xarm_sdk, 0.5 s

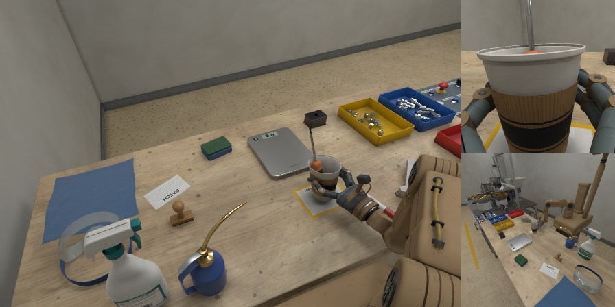R 444 -150 79, 98 21 7, 21 -98 0, 64, tips 0 -43 122, 10 37 123, -10 35 123. Camera 11 242 642, 72 -22 -66, -34 -94 -7
arm.set_servo_cartesian([443.9, -149.7, 79.1, -0.3, -85.9, -167.6])
arm.set_gripper_position(516)
arm.move_thumb(0.0, -42.8, 122.2)
arm.move_index(9.7, 37.3, 122.8)
arm.move_middle(-9.7, 34.6, 122.7)

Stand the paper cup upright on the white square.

arm.set_servo_cartesian([436.5, -151.2, 74.0, -0.1, -85.9, -167.9])
arm.set_gripper_position(397)
arm.move_thumb(0.0, -35.6, 122.3)
arm.move_index(9.7, 31.3, 122.4)
arm.move_middle(-9.7, 28.4, 122.3)
